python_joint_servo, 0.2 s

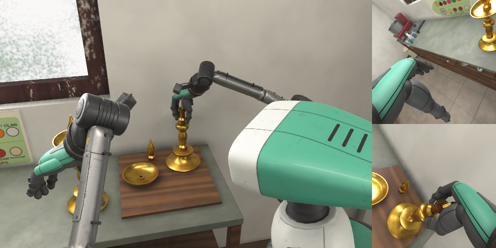R joints 114 85 -74 105 69 -88 45, 526 -465 988, -2 -1 -100, 87 -49 -1, 31, tips 15 24 124, 24 70 125, 6 70 125, -10 40 62, -21 40 56. L joints 118 36 -53 100 72 -114 53, 519 133 1138, 0 0 -100, -100 0 0, 96, tips 15 12 123, 21 -106 124, 4 -106 125, -13 -107 122, -28 -104 102. Torso joints 137. Base. Camera 143 514 1568, 31 -81 -50, -94 -35 -1
right.servo_j([1.981, 1.479, -1.297, 1.829, 1.210, -1.540, 0.790])
right.gripper.move(0.031)
right.move_thumb(0.015, 0.024, 0.124)
right.move_index(0.024, 0.070, 0.125)
right.move_middle(0.006, 0.070, 0.125)
right.move_ring(-0.010, 0.040, 0.062)
right.move_little(-0.021, 0.040, 0.056)
left.servo_j([2.056, 0.630, -0.918, 1.741, 1.264, -1.991, 0.927])
left.gripper.move(0.096)
left.move_thumb(0.015, 0.012, 0.123)
left.move_index(0.021, -0.106, 0.124)
left.move_middle(0.004, -0.106, 0.125)
left.move_ring(-0.013, -0.107, 0.122)
left.move_little(-0.028, -0.104, 0.102)
torso.move(0.137)
base.move(0.000, 0.000, 0.000)

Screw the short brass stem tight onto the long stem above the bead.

right.servo_j([1.946, 1.535, -1.260, 1.728, 1.517, -1.359, 0.188])
right.gripper.move(0.032)
right.move_index(0.023, 0.071, 0.125)
right.move_middle(0.006, 0.071, 0.125)
right.move_ring(-0.010, 0.040, 0.063)
